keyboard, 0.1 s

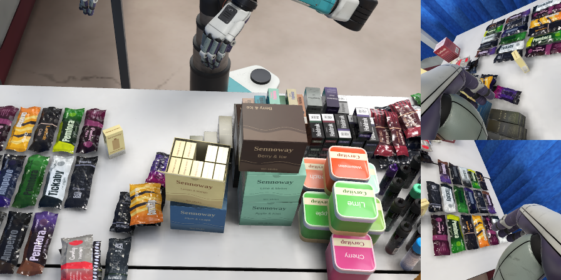R -233 778 1122, 0 100 0, -70 0 -71, 93, tips 15 -10 122, 21 103 119, 4 105 123, -13 105 119, -28 101 98. L 54 823 990, 1 100 0, 75 -1 66, 61, tips 15 -11 122, 21 -86 123, 4 -88 123, -12 -88 120, -28 -89 104. Camera 1103, 3 76 65, 100 -4 0

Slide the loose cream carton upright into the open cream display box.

L> a20 f4 s8 e1 x2 thumb 0 -4 0 index 0 4 0
